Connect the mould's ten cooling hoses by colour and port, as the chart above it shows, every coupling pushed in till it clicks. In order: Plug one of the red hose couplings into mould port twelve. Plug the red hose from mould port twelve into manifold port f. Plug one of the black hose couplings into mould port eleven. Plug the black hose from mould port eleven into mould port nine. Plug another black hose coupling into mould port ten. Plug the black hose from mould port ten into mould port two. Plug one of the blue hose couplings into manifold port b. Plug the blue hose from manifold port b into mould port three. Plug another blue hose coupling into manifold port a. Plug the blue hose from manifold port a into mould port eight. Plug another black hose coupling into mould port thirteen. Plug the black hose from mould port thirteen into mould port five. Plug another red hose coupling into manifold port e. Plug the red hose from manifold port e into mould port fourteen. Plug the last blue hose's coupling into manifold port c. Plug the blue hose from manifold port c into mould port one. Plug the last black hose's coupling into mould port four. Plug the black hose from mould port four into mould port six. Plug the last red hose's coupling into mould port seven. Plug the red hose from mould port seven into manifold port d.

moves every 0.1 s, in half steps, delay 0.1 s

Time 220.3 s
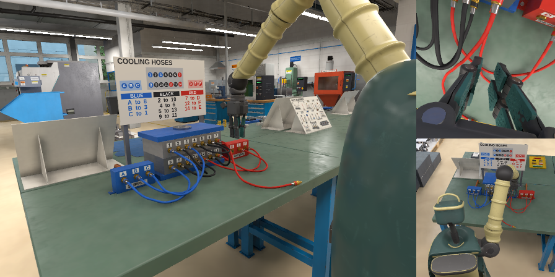C512 R533557527499600501576500565022e584431441

R514500480500516500540
R528504462500534500540
R540506449502546500538
R543510444502552500500
R543518444500554500500
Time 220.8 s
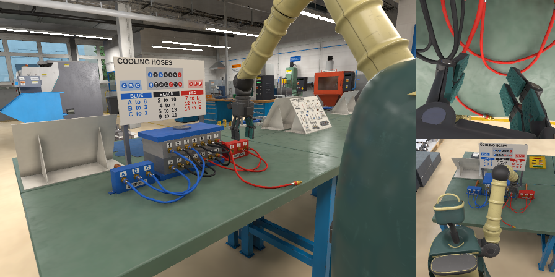C512 R541559517499600503592500539064e581426431

R542526446498554500500
R540528447500554498500
R540530447500554498500
R540530447500552500500
R542532448500552500500
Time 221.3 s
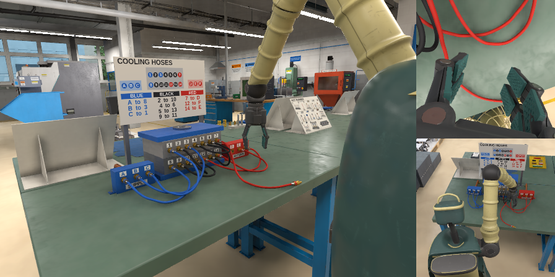C512 R551566504500600503600500494064e575424421

R542532448500554500500
R540532449500554498500
R540530447500552498500
R540532449500552500500
R542532448500554500500
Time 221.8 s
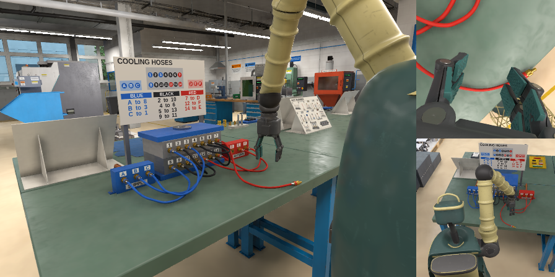C512 R562575491501600503585500447064e568425413

R542532446498554498500
R540532447498552498500
R538530449500550500500
R535526457500544500500
R528520464500536498500
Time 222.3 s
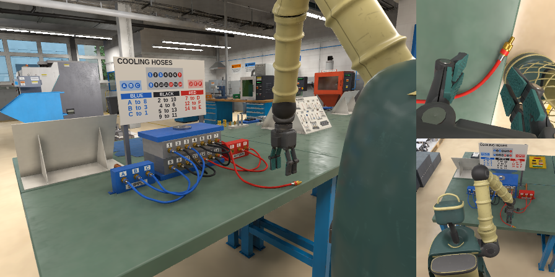C512 R573583477502600502550500413064e562426409

R516512480500520498500
hold
hold
hold
R498518502500502500460
